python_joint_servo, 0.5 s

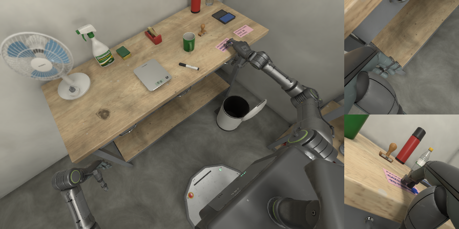R joints 15 60 104 25 -50 39, 708 -601 855, 54 -13 -83, 81 -20 55, 114, tips 18 -13 147, 28 125 148, 7 127 149, -12 48 79, -25 47 71. L joints 27 52 103 68 -111 8, 539 462 785, -46 1 -89, -84 32 43, 114, tips 18 13 147, 25 -124 148, 5 -125 149, -15 -125 145, -33 -123 122. Torso joints 552. Camera 240 163 1645, 39 -20 -90, -60 -80 -8
right.servo_j([0.254, 1.049, 1.810, 0.440, -0.866, 0.683])
right.gripper.move(0.114)
right.move_thumb(0.018, -0.013, 0.147)
right.move_index(0.028, 0.125, 0.148)
right.move_middle(0.007, 0.127, 0.149)
right.move_ring(-0.012, 0.048, 0.079)
right.move_little(-0.025, 0.047, 0.071)
left.servo_j([0.480, 0.914, 1.791, 1.185, -1.937, 0.143])
left.gripper.move(0.114)
left.move_thumb(0.018, 0.013, 0.147)
left.move_index(0.025, -0.124, 0.148)
left.move_middle(0.005, -0.125, 0.149)
left.move_ring(-0.015, -0.125, 0.145)
left.move_little(-0.033, -0.123, 0.122)
torso.move(0.552)

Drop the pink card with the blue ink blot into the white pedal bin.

right.servo_j([0.040, 1.126, 1.993, 0.203, -0.776, 0.985])
right.move_index(0.028, 0.122, 0.149)
right.move_middle(0.007, 0.121, 0.149)
left.servo_j([0.481, 0.912, 1.791, 1.183, -1.939, 0.143])
left.move_middle(0.005, -0.124, 0.149)
